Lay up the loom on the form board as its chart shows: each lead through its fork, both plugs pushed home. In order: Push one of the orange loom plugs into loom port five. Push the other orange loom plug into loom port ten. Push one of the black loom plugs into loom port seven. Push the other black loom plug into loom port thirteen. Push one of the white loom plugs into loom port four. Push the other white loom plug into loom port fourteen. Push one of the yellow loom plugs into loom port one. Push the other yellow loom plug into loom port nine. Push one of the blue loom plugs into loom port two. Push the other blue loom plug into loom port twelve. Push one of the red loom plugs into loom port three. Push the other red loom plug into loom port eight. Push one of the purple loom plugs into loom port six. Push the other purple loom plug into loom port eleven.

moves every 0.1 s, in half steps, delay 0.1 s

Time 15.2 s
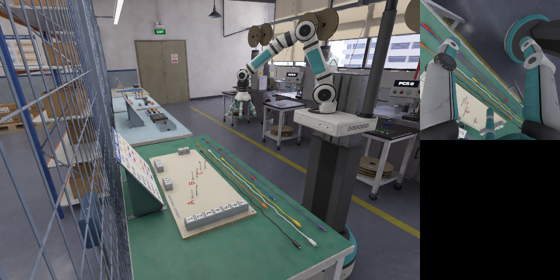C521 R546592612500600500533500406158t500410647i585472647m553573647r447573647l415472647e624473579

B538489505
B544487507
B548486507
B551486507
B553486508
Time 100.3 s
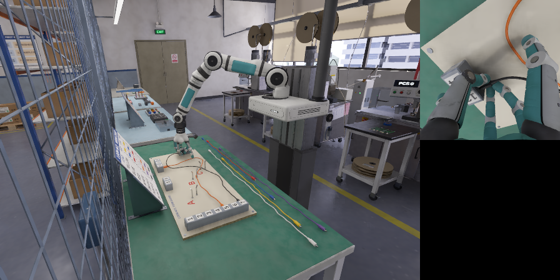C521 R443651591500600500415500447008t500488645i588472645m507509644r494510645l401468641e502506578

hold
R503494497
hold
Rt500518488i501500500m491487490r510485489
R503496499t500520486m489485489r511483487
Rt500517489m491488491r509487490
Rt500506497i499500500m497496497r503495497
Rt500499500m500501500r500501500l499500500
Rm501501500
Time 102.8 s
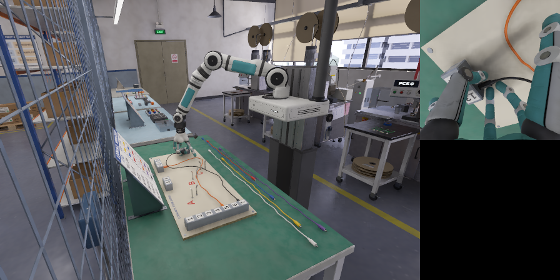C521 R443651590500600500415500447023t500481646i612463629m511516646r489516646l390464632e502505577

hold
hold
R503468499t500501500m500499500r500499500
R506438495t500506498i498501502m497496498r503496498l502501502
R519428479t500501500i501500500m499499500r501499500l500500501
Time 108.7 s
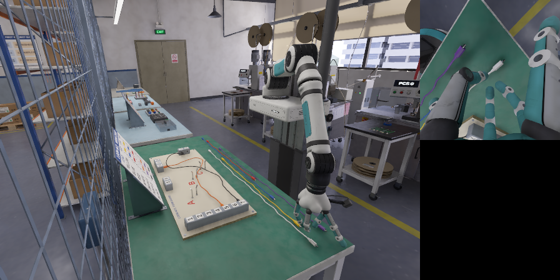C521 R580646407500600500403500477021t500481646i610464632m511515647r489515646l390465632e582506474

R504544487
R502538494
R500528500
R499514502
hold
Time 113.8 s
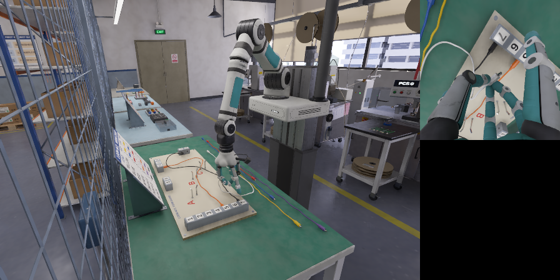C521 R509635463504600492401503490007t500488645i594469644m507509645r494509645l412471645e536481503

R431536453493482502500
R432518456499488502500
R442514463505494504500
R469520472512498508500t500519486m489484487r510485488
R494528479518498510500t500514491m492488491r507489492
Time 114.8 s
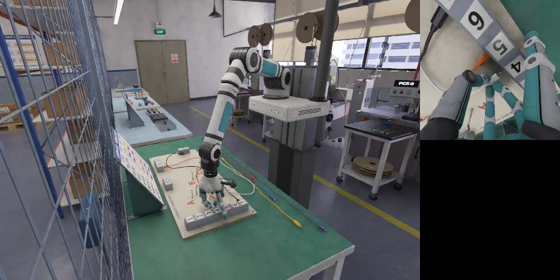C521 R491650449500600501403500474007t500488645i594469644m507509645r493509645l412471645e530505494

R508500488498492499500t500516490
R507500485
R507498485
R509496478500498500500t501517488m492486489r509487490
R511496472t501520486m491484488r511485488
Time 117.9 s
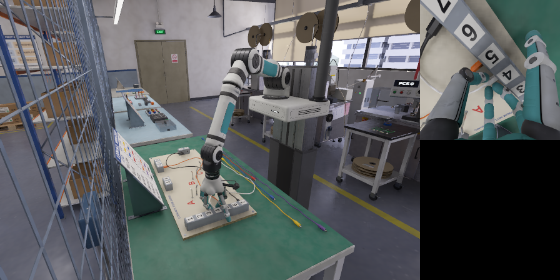C521 R493650444500600500405500470017t500483645i596468642m505514644r488514645l407470643e531506492

Ri510497492m513508504l489496491
Rt500498501i505498495m513507505l495498496
Rm514507504l496499496
Ri504499497m514507504
Rm515506504l497499497
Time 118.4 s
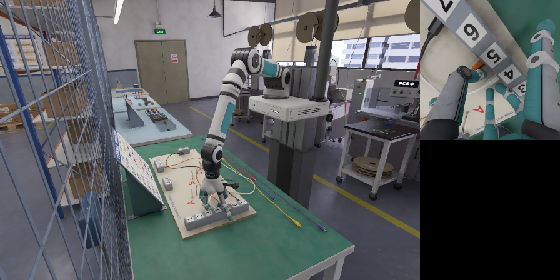C521 R493650445500600499404500471028t500477647i607465635m509518645r487518646l390464632e531506493

Rm516506504
Rm516506504
R499482496t500504500i504499496m505499502r502498500
R499456496t500503498m503498500r501499499
R501436511t500512494i502499498m496490495r506492495l504501503
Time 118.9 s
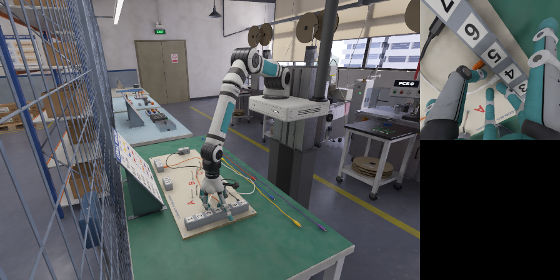C521 R493649445500600499404500471029t500478647i609465633m511520647r487518646l387463629e531505493

R501434542502496501500t500521488i499500501m487483489r511484490l506502505
R498448573500496500500t500525484i496501503m484480485r514481486l506502505
R498476594500496500500t500492505i504499496m503504504r496505504l497499497
R498496606501496498500t500487508m505509506r495509506l496499497
R498500608501494498500t500489507i501500499m504507505r496508505l499500500
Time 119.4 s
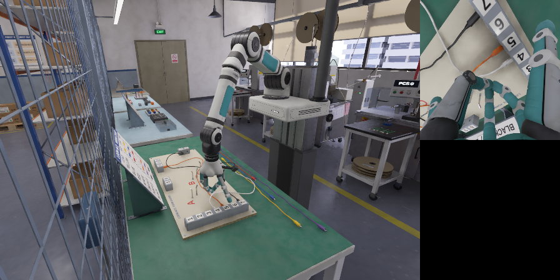C521 R493636458499600499405499468000t500495638i607465635m506507641r494506640l392465633e532489501

R498500606502494501500t500496502i503499497l498499498
R498500606502496501500t500497502m501502502r499501502l499500499
R498500606500496500500m501501501
R498500608500494500500m500501501
R498500608502494501500
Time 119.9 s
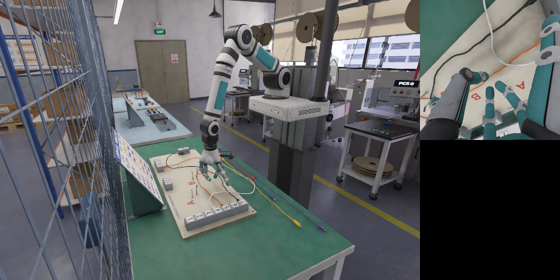C521 R492637487500600499407500464021t500482646i612464629m511515647r489515647l390464632e526482514

R498500606502496501500
R498500606500496500500
R498500606500496500500
R498500606502496501500
R498500606502494501500
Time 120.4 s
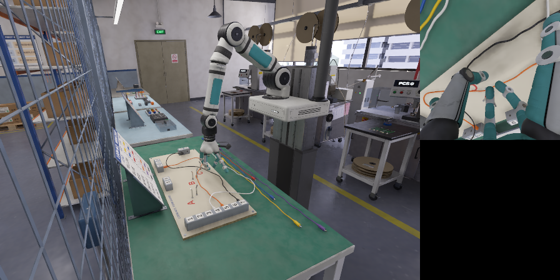C521 R491637516500600499409500459021t500481647i613464629m511515647r489515647l390465632e520478530

R498500606500494500500
R498500608500496500500
R496502608502496501500
R498502606502494501500
R501500605
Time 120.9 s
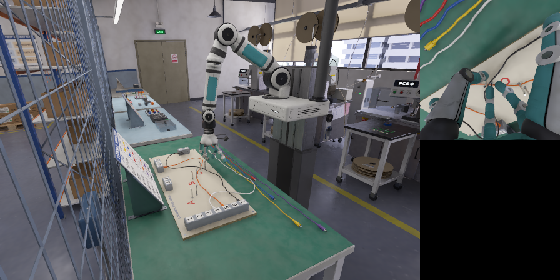C521 R490638545500600499411499455021t500481647i613464629m511515647r489515647l390465632e515477549

R498500606502496501500
R496500606502494501500
R498500606500494500500
R498500606500496500500
R498502606503496499500
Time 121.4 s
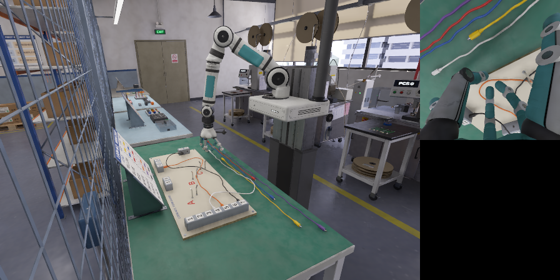C521 R489638573500600499413499450021t500481647i613464629m511515647r489515647l390465632e515477570

R497502604502496501500
R499504602502496501500
R500510601502496501500
R500516594502496501500
R500522580502496501500
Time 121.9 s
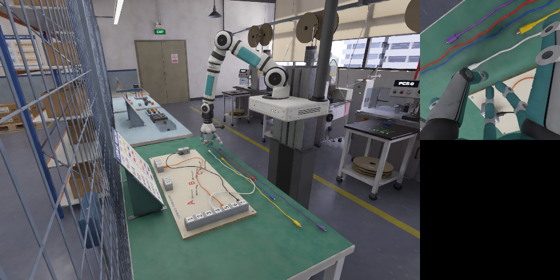C521 R488640602500600499415499447021t500481647i613464629m511515647r489515647l390465632e518481589

R499522563
R500514540
R501504517
hold
hold
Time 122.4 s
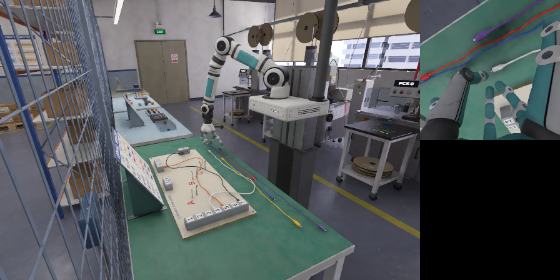C521 R488645617500600499416499445021t500481647i613464629m511515647r489515647l390465632e519487599

hold
hold
R501498496
hold
hold
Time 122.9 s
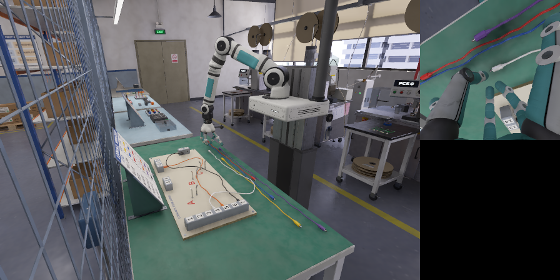C521 R488645616500600500416500445021t500481647i613464629m511515647r489515647l390465632e519486598

R503498499
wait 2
R507516483
R514534469
R515544467
R513546473
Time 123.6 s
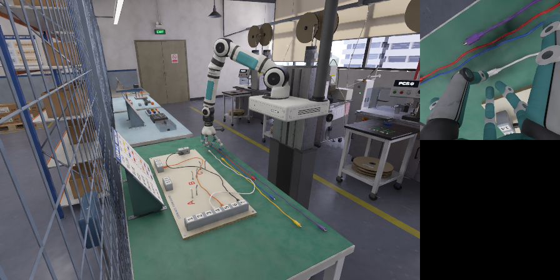C521 R489650612500600500416500445021t500481647i613464629m511515647r489515647l390465632e517489597

R510542482500498500500
R504532493
R503516499500500500500
hold
hold
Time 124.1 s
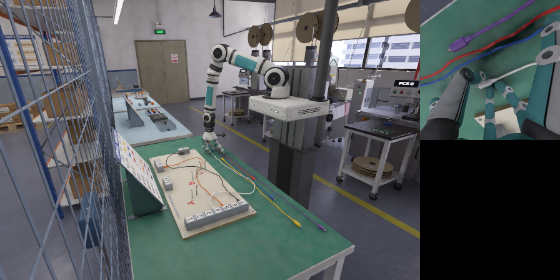C521 R490657609500600500417500445019t500482646i613464629m511514646r489514646l390465632e513496597

Rt500501500m499499500r501499500
Rt500504500m497496500r503496500
hold
Rt500504500
Rt500509495i498501502m495493496r505493496l498499498
Rt500519487i496501504m490486489r510486489l501500501
R504502499t500522484i494502505m488484486r512483486l504501503
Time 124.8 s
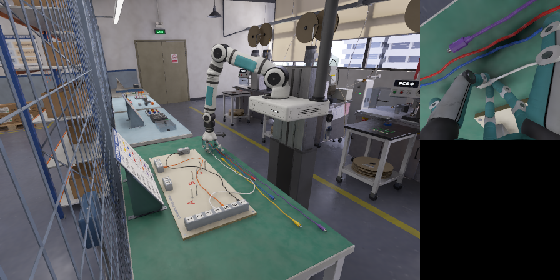C521 R490657609500600500417500445011t500486646i613464629m508511646r492511646l390465632e513496597

R507482492t500520486i494502505m489485488r511485488l506502505
R510460482t500520486i494502505m489485488r511484488l506502505
R510452480t500522485i494502505m489484487r512483486l506502505
R510458482i494502504
R507474490i494502504
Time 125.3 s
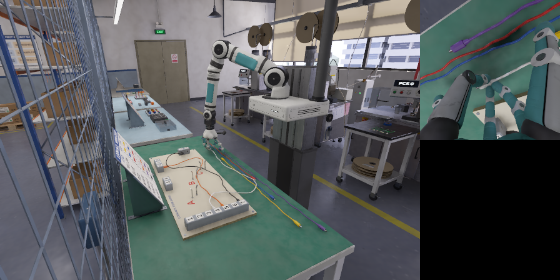C521 R492651606500600500417500445007t500489644i605466636m506509645r493510645l397467638e515490595

Ri493502504
Rt500521485i493502504r512483487
hold
Rt500520486i493502504m489484488
hold
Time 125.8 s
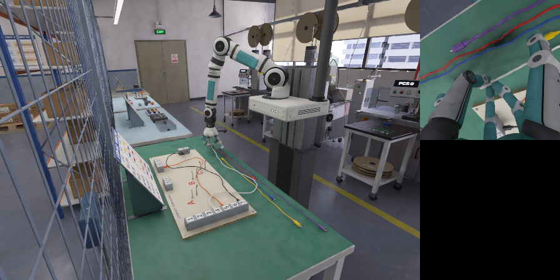C521 R492648605500600500417500445007t500489645i596469642m506509645r493510645l400467640e516487593

R504482495i495501502m489485488r511484487
R508454488
R514426488500502500500t500519487m490486489r511485488
R519410493500504500500
R522404505500504500500t500518488r510485489
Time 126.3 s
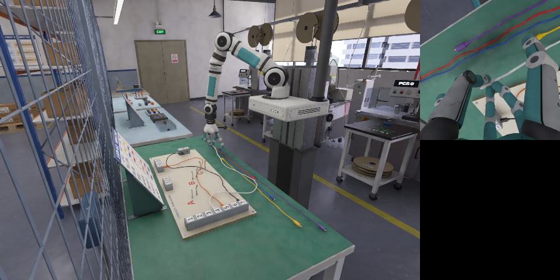C521 R494639603500600500416500445007t500489645i589471645m506509645r493510645l400467640e520479591

R522402515500506500500
R523400526498508499500
R525400535498508499500
R526402544501508498500
R526402546501510498500m491487490r510486489
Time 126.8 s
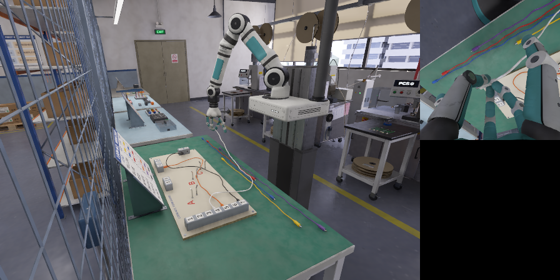C521 R499613608499600500413499450007t500489645i589471645m506509645r493510645l400467640e539459586

R526402546501510498500
R525404548500510500500
R523404547500510500500
R523404547501510498500
R519404548501510498500
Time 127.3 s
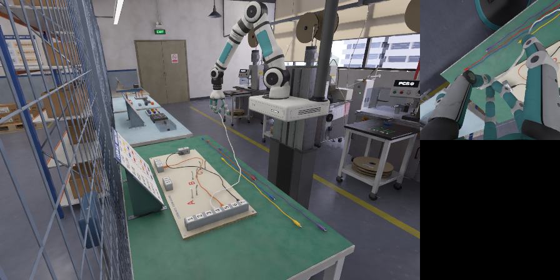C521 R506586621499600500409499459007t500489645i589471645m506509645r493510645l400467640e560448579

R508404547499510497500
R488410545500508500500
R460424540500508500500
R436444530501506498500
R419468519
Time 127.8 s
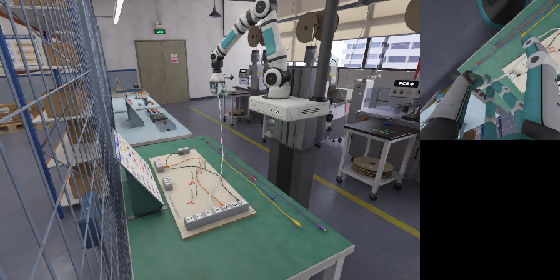C521 R505561633499600500406499467007t500489645i589471645m506509645r493510645l400467640e568445575

R411486510500502500500
R411496504
R414502500
R417508497
R438522489
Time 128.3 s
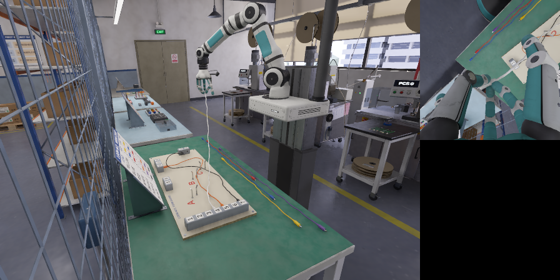C521 R482557636501600500405501469007t500489645i589471645m506509645r493510645l400467640e555450581

R471542478
R495556469
R503558463
R489554455
R466546441
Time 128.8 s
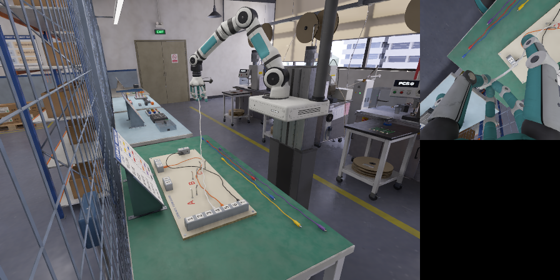C521 R473569630500600500405500469007t500489645i589471645m506509645r493510645l400467640e546454583

R447534429500502500500
R434522423500504500500
R428516423
R428514423499502502500
R428514421499504502500
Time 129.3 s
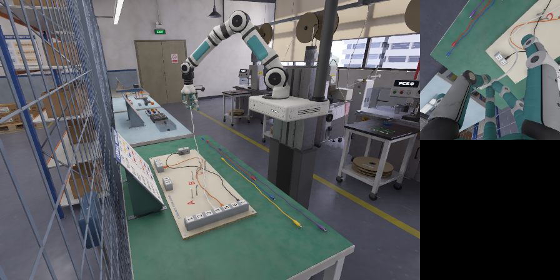C521 R458578612501600500404501470007t500489645i589471645m506509645r493510645l400467640e536459579

R428514421
R428514423499504502500
R426514422
R428514423497502501500
R428514423498504499500
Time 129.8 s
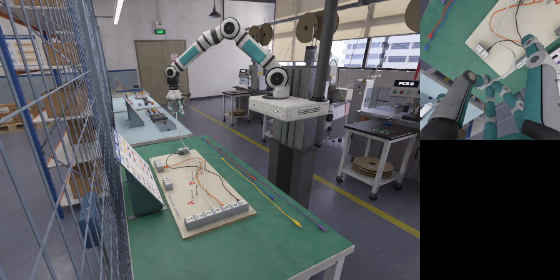C521 R437583590500600500404500474007t500489645i589471645m506509645r493510645l400467640e523468572

R431522424499504502500
R436536423499506502500
R452554433499510502500
R474578448499512502500
R501594469499514502500
